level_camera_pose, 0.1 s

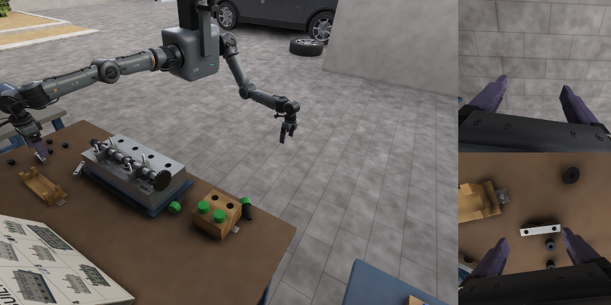R -770 605 794, -1 100 -1, -81 0 59, 94. L 371 859 1269, 0 100 0, 67 0 74, 94. Base. Camera 1526, 1 61 79, 100 -1 0
R308651448499600499419500559094 L593715567500600500567500574094 B500500500

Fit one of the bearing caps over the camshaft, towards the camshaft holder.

R305656449500600499422501563094
